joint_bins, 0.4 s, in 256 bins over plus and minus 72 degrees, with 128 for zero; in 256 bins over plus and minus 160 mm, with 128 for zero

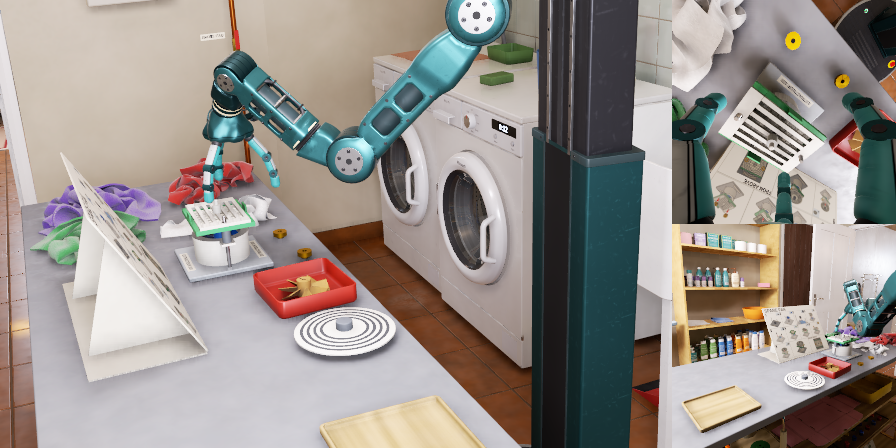R joints 25 37 97 -29 -103 -147, 507 -254 977, 0 0 -100, -30 95 0, 145, tips 0 -81 153, 71 41 153, -70 40 152. Torso joints 668. Base. Camera 625 1483 1514, -17 -92 -35, -98 20 -7

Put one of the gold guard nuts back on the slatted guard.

132 103 163 144 127 105 206 128 139 128 117 122 128 138 122 128 128 128 128 128
